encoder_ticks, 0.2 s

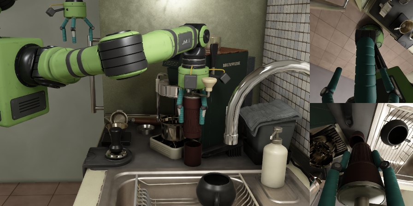R joints 66 117 -61 108 102 -93 -167, 246 -549 151, 0 0 -100, -31 -95 0, 52. L joints 133 8 -98 76 132 -98 69, 413 -21 334, 0 0 -100, 0 -100 0, 102. Torso joints 741. Camera -604 -845 439, 87 42 -26, 44 -90 0
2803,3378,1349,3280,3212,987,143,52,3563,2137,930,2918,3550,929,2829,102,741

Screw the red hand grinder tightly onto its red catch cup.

2803,3377,1353,3280,3214,982,140,38,3563,2139,930,2921,3550,930,2830,102,742
